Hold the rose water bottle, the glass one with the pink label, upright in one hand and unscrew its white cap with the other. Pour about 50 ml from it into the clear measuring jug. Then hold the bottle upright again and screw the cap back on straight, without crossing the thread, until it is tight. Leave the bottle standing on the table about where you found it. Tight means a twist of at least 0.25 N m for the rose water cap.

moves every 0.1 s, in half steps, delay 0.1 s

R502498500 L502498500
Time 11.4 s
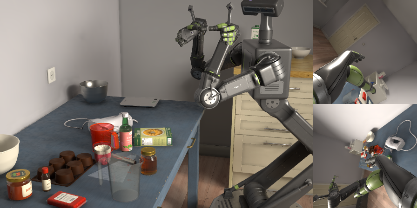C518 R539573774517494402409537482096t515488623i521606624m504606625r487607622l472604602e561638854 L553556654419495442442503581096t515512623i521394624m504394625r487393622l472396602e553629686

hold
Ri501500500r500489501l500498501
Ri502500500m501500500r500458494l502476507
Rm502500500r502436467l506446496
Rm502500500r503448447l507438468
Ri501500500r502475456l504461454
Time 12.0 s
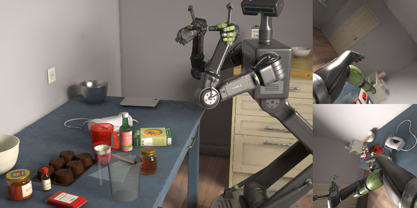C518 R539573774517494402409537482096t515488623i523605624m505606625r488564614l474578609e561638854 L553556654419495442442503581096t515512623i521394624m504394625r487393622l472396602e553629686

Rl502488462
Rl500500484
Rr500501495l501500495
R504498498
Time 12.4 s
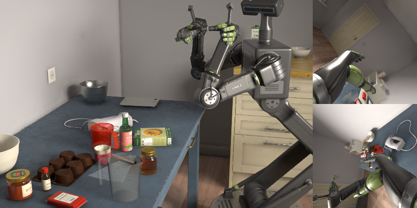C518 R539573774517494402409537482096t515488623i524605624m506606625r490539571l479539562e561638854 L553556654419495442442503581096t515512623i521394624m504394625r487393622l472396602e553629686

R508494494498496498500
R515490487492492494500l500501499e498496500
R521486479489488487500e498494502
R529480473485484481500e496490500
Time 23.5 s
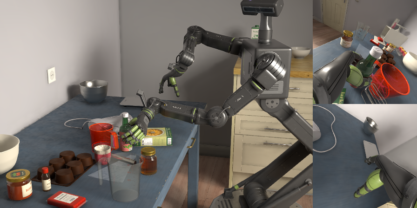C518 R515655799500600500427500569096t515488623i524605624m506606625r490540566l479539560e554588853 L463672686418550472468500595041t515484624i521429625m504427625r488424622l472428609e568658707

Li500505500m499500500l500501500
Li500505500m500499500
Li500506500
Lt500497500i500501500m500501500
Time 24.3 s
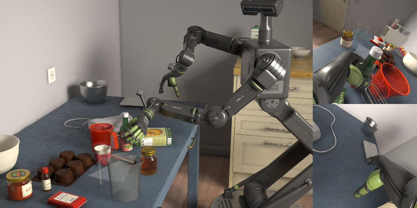C518 R515655799500600500427500569096t515488623i524605624m506606625r490540566l479539560e554588853 L463672686418550472468500595034t515482624i521435625m504429625r488425621l472429609e568658707

R502464498e500466500 L502460498t504459485i499524491m501514496l501504500e498464498
R502454500e500458500 L502444500r501506499e498456500
R504444500e502454500 L504436500e496454502
R504448500e500456500 L504442500t502459485r501506499l502504499e498454502
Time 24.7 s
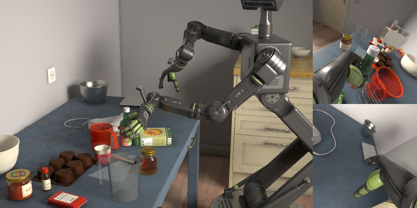C518 R515647799500600500427500569096t515488623i524605624m506606625r490540566l479539560e554581853 L463664686418550472468500595033t516480624i518435625m504430625r487426621l471431609e568652707

R502454500e500458500 L502448502e498454502
R502458500e500460500 L502454500502500498500e496456500
R502460500e500464500 L502456500e498458500
R502460500e498464500 L504456500e498460500
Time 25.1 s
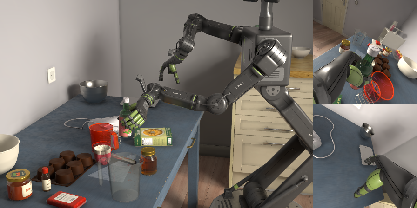C518 R515637799500600500427500569096t515488623i524605624m506606625r490540566l479539560e554571853 L463654686418550472468500595032t516480624i518435625m504430625r487427622l471432609e568643707

R502460500e498464500 L504456500e500460502
R504458500e500462500 L504456500t501459485l504503500e498458502
R504460500e498462500 L502456500e498458500
R502460500e498464498 L502458500e498458500
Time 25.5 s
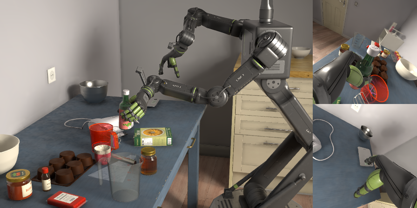C518 R515628799500600500427500569096t515488623i524605624m506606625r490540566l479539560e554563853 L463646686418550472468500595032t516480624i518435625m504430625r487427622l471431609e568634707

R502462500e498464498 L504460500e498460500
R502470500e498468498 L504466500t500459485l503502499e500462502
R504482500e496478498 L504478500e500470502
hold
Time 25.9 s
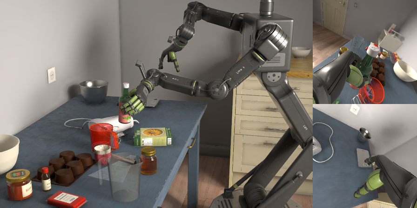C518 R515622799500600500427500569096t515488623i524605624m506606625r490540566l479539560e554555853 L463639686418550472468500595033t516480624i518435625m504430625r487427622l471431609e568626707

hold
hold
hold
hold
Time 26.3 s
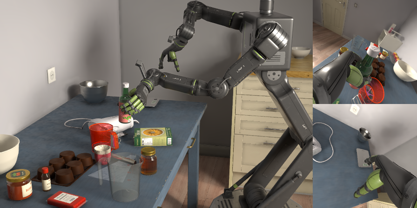C518 R515622799500600500427500569096t515488623i524605624m506606625r490540566l479539560e554554853 L463639686418550472468500595033t515480624i518435625m504430625r487426622l471430609e568625707

Rt500511501i500485501m500488500 L508494508500504500500
L517498519500510500500
R502498496t500513501i500487500m500488500 L530504538498518500500
R504498490500502500500t500511500i500497500m500489500 L541508552498524500500
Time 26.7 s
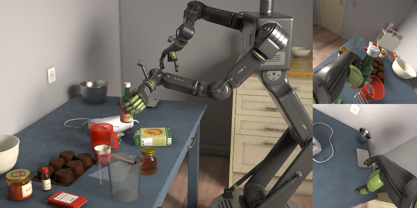C518 R515622799500600500427500569081t515498624i524591626m506596625r490540566l479539560e554554853 L465639689417550476473500596033t515480624i518435625m504430625r487426622l471430609e570627707

R505502480500506500500t500506500i500496500m500495500 L549512567498530498500t500460485i502525490m500513495
R505504474500508500500t500505500m500495500 L554514575498534498500e556536471
R506506466500510500500t500505500i500496500r500500499 L556516577498536500500e552530459
R506506460500510500500t501517499i500492500m500492499r500500497l500500498 L556516577498536500500t501459485i500522492l503503500e544522454
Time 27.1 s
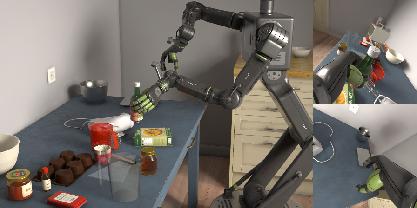C518 R516623795500600500430500572067t515506624i524587625m506588625r490540566l479539560e552554849 L476643705414550495496502600033t514481624i520436625m503430625r487426622l471430609e582637704

R506506460500510502500t500506500i500497500m500497500r500500499l501500500 L556518579500536500500e542520462
R506506460500510502500t500496500i500502500m500501500r500500501 L556516577500536498500e541518472
R508506462500512500500l500500501 L556516579498538498500e543516480
R508506462500512500500i500503500 L556514579498538500500e539514482
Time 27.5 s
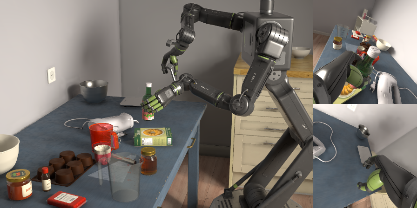C518 R516625786500600500436500577059t515511624i524585626m506585625r490540566l479539559e548556839 L488648723416551518523503597033t514481624i519436625m503430625r487426622l472429609e593642696

R506506462500510500500t500498500e489498449 L556518577498536500500e537510482
R506506460500510500500e493486446 L556524575498536500500e533508484
R506506460500510500500e493494446 L556528577498536498500
R506508462500510500500e492508454 L556532577498536498500e534510496
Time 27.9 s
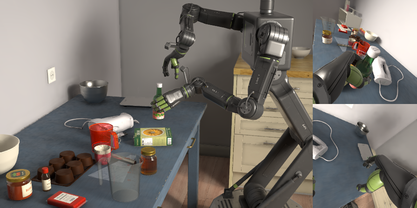C518 R517627777500600500443500582064t515507624i524586626m506587625r490540566l478539560e545555828 L500653741424551540549504587033t514481624i519436625m503430625r487426622l472429609e601644692

R506508462500510500500 L554530575498536500500e530508497
R506508462500510500500 L552530573498534500500e520504493
R506508464500510502500 L545524560498528498500e510500493
R506508466500510502500 L538520548498524498500e506500494
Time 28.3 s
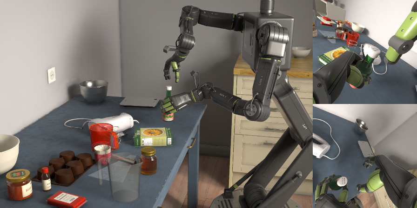C518 R518629770501600500449500586064t515507624i524586626m506587625r490540566l478539560e544558818 L510660756435552556567505574033t514481624i519436625m503430625r487426622l472429609e608646691

R505508470500508500500 L524512533500516500500e502500496
R505508476500506500500 L515506519500510500500
R503504484 L508498508
R502502492498502500500
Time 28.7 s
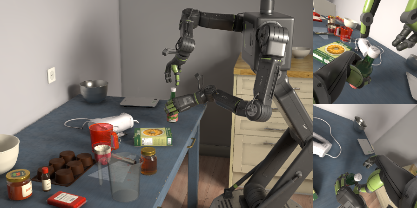C518 R519631762500600501455500589064t515507624i524586626m506587625r490540566l478539560e544560811 L516664764444553564577505564033t514481624i519436625m503430625r487426622l472429609e609646690

R502500498 L504494502t503459485i501522492r500506498l502503499
hold
hold
Li499520493
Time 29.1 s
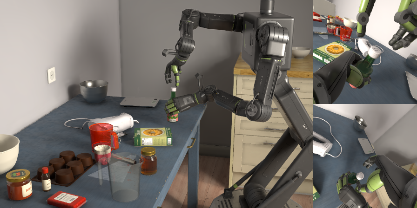C518 R519632762500600500455500589064t515507624i524586626m506587625r490540566l478539560e544561810 L517664764444553564577505564032t514481624i522437625m503430625r487426621l472429609e609646690

hold
L502496500498500500500
hold
R504496502
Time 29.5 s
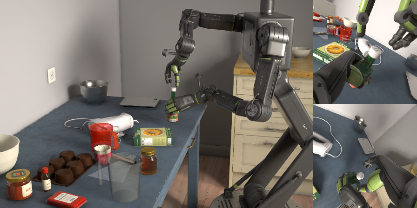C518 R519632762500600500455500589064t515507624i524586626m506587625r490540566l478539560e544561810 L517664764444553563577505564032t514481624i522437625m503430625r487426621l472429609e609646690

L502494500
hold
R502498502
hold
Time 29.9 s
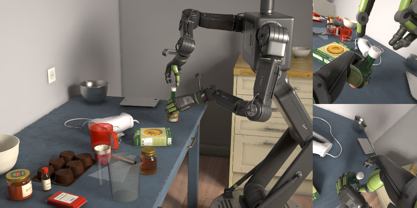C518 R519631762500600500455500589064t515507624i524586626m506587625r490540566l478539560e544561810 L517664764444553563577505564032t514481624i522437625m503430625r487426621l472429609e609646690

R502502504t500505500i500496500m500495500 Lt504459485r500505499l501504500
R502508506 L502496502502500498500
R504516508t500505500i500495500m500495500 L504496504504500498500
R504522506t500504500i500495500m500495500 L506496506506500496500
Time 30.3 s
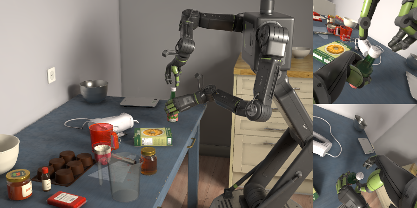C518 R519633762500600500455500589057t515511624i524583626m506582625r490540566l478539560e544562810 L517664765444553564577504564032t515481624i522437625m503430625r487426621l472429609e609646690

R502522504t500504500i500495500m500495500 L506496504506500496500
R502520502t500504500i500495500m500495500 L504494504504500498500
R502516502t500504500i500495500m500495500 L504496502502500498500
R502510500t500504500i500495500m500495500
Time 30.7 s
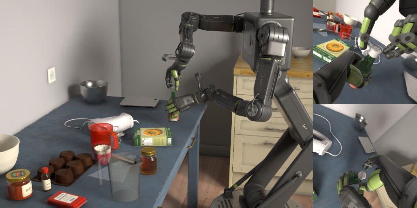C518 R519638763500600500455500589046t515516624i524577626m506577625r490540566l478539560e543565810 L517664766445551566577500564032t515481624i522437625m503430625r487426621l472430609e610646690

Rt500504500i500495500m500495500
Rt500504500i500494500m500495500
Rt500504500i500494500m500495500
Rt500504500i500494500m500495500
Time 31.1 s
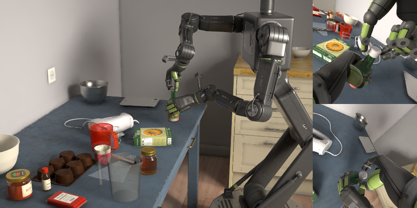C518 R519639763500600500455500589035t515520625i524570626m506570625r490540566l478539560e543566810 L517664766445551566577500564032t515481624i522437625m503430625r487426621l472430609e610646690

R502498502t500505500i500494500m500495500
Rt500505500i500494500m500495500
Rt500505500i500494500m500495500
Rt499502500i500494500m500495500
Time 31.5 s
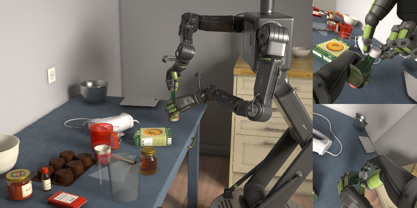C518 R519639763500600500455500589025t516525625i524564626m506565625r490540566l478539560e543566810 L517664766445551566577500564032t515481624i522437625m503430625r487426621l472430609e610646690

Rt499500500i500499500m500495500
Rt500511497i499495498m500497498r500500499
Rt503528491i498488495m500490495r500500497l501500498 L502494502
Rt505540483i497481492m499485491
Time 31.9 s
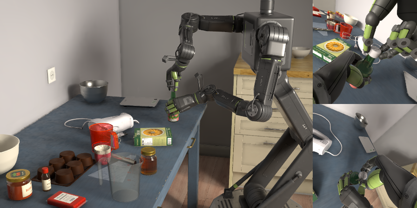C518 R519639763500600500455500589021t515526625i524561626m506562625r490540566l478539559e543566810 L517664766445551566577500564032t515481624i522437625m503430625r487426621l472430609e610646690

Rt504537484m499484492r500500497l501501497 Lm501513495r501506499l502504500
Ri496480492m499483492r500500497
Rl501500498
Rr500500497l500500498
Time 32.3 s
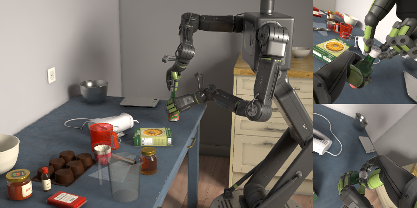C518 R519639763500600500455500589018t515528624i525561626m504561625r490540562l479540556e543566810 L517664766445551566577500564032t515481624i523437625m504430625r488426621l472430609e610646691

Rt504532488i496481493m501486494l500500498
R504498500500496500500t504527490i497484494m502489495r500501497l500500498
R504498500500488500500t503525491r500501497l500501498
R502498502500480500500i498485494m501489495l500501498
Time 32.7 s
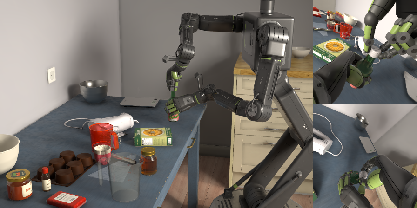C518 R519639763500600500453500588019t516528624i524562626m506561625r490540559l479540554e543566810 L517664766445551566577500564032t515481624i523437625m504430625r488426621l472430609e610646691

R502498502500470500500t501524492i497485495r500501498l500501498
R502498500500458500500t501526491l500501498e501478522
R502498500498448500500t501528490i497484494m499488495r500501499
R502498500498440500500t501531488i497482493m499487494r500501499
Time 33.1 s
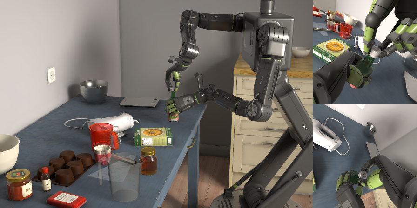C518 R519639763500600500432500573019t517527624i524562626m507561625r490541557l478542551e543563813 L517664766445551566577500564032t516481624i523437625m504430625r488426621l472430609e610646691

R504498502500434500500r499502499 Lt503459485l503504499
R504498502500432500500e506480548
R502498500498434500500t502531488m499486494
R504500500498434498500e509484553 L502494500500500500500
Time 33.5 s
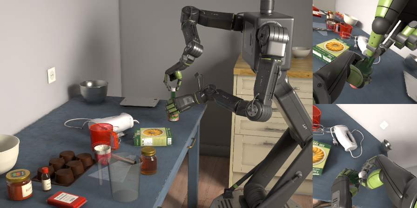C518 R519639763500600501405500532019t516528624i524561626m506561625r490543556l478542551e544559823 L517664766445551566577500564032t515481624i523437625m504430625r488426621l473430609e610646691

R504498500498434500500 Ll502503500
R504498500498434500500
R502500500498434500500e515488553
R502500500498434500500
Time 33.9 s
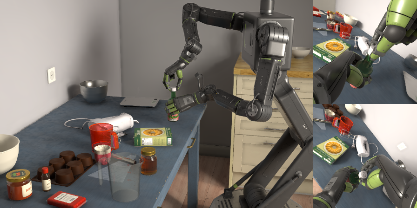C518 R519639763500600500402500482019t516528624i524562626m506561625r490543556l478542551e546556835 L517664766445551566577500564032t515481624i523437625m504430625r488426621l473429609e610646691

R504498500500432500500
R504498500500432498500
R504500500500434498500
R504500500498440498500e508482508
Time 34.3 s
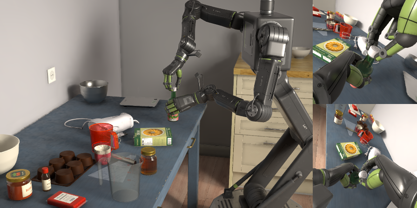C518 R519639763500600501419500441019t516528624i524562626m506561625r490543556l478542551e550553843 L517664766445551566577500564032t515481624i523437625m504430625r488426621l473429609e610647691

R504500498498446498500 L502496498
R502500500498452500500
R500498500500462502500e499482482
R500498496500468502500 Lt505459486i497520493l502503499
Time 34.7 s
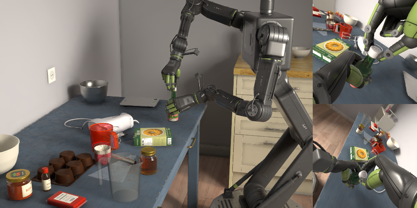C518 R519639763500600500453500412019t516528624i524561626m506561625r490543556l478542551e551545841 L517664766445551566577500564032t515481624i523437625m504430625r488426621l473429609e610646691

R504500498500466500500t502528490i497483494m500488495
R504500500500460500500t501523493i497485495m500490496e498594548
R504498500500446500500e500612542
R504496500498436500500t503526491i496484494m500488494
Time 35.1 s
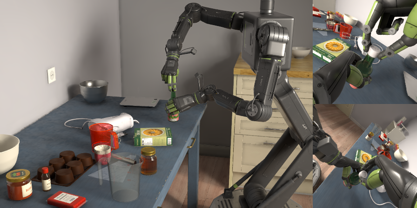C518 R519639763500600501479501402019t514528624i524561626m506562625r490543556l478542551e551557847 L517664766445551566577500564033t515481624i520436625m504431625r488426621l472430609e610646691

R504496500498432500500t503524492i497486495m500489495
R502496498498432502500t504527491i497484494m500488494e487544471
R502498498498432502500t504530489i497483493m499486493
R502498498500432500500t504531488i497482493m499485493
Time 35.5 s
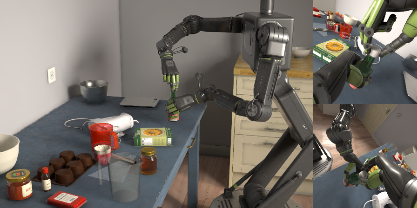C518 R519639763500600500523500403020t514527624i524561626m507562625r490543556l478542551e549572847 L517664766445551566577500564032t515481624i520436625m504431625r488426621l472430609e610646691

R502496500500432500500e481516439
R502496500500432502500m499486493
R502498500500432502500
R504498500500432500500e488502429
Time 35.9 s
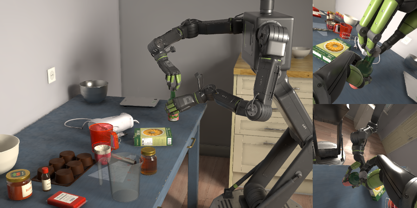C518 R519639763500600500572500431019t515528624i524561626m506562625r490543556l478542551e546577835 L517664766445551566577500564032t516481624i520436625m504431625r487426621l472430609e610646691

R504496500500432500500
R502496500500436500500
R502498500500442500500e499496440
R502498502500452500500
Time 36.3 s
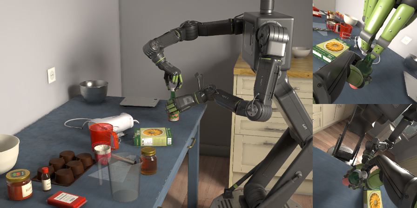C518 R519639763501600500596499473019t515528624i524561626m506562625r490543556l478542551e543577820 L517664766445551566577500564032t516481624i520436625m504431625r487427621l472430609e610646691

R502496502500468502500e500490468
R502496500500482502500
Lt502459486i500522492m501513495l501503500
hold
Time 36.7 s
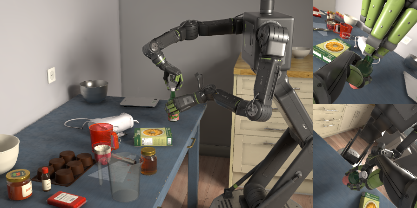C518 R519639763500600500600500494019t515528624i524561626m506562625r490543556l478542551e543576813 L517664766445551566577500564032t516481624i520436625m504431625r487427621l472430609e610646691

hold
Rt503519494i498489496m500491496
Rt500503499i500498499m500498499
Rt500498500i500502500m500502500
